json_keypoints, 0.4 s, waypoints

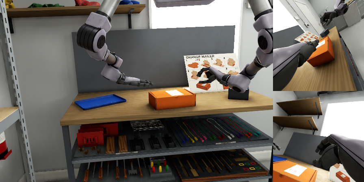R 276 -122 975, 51 73 -45, 53 14 84, 25, tips 15 27 125, 22 67 125, 5 67 125, -11 40 66, -27 37 59. L 229 227 897, 20 -28 -94, -55 77 -34, 30, tips 56 -104 74, 30 -143 97, 5 -153 101, -20 -145 98, -44 -122 85. Base. Camera -986 103 1214, 97 11 -23, 10 -99 -4
{"right": {"points": [214.7, -209.5, 1029.0, 264.5, -124.7, 956.5, 288.4, -118.4, 994.3], "thumb": [15.4, 26.9, 124.5], "index": [22.2, 66.9, 125.2], "middle": [5.0, 67.2, 124.8], "ring": [-11.3, 40.4, 65.8], "little": [-27.0, 37.5, 59.1]}, "left": {"points": [205.6, 260.2, 1009.5, 215.6, 246.2, 888.1, 242.8, 208.1, 905.0], "thumb": [55.7, -103.6, 74.4], "index": [30.3, -143.2, 97.0], "middle": [5.0, -153.4, 101.3], "ring": [-20.1, -144.8, 97.7], "little": [-44.3, -122.2, 84.9]}, "base": [0.0, 0.0, 0.000]}

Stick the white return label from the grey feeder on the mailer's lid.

{"right": {"points": [214.9, -210.8, 1029.2, 264.8, -126.2, 956.7, 288.6, -119.9, 994.3], "thumb": [16.1, 27.7, 123.8], "middle": [5.0, 67.3, 124.8], "ring": [-11.4, 40.4, 65.9], "little": [-27.4, 37.8, 58.8]}, "left": {"points": [206.0, 258.9, 1008.5, 216.0, 245.1, 887.1, 243.3, 206.7, 904.1], "index": [30.1, -142.7, 97.5], "middle": [5.0, -153.4, 102.3], "ring": [-19.9, -144.3, 98.1], "little": [-43.9, -121.6, 85.6]}, "base": [0.0, -0.2, 0.000]}
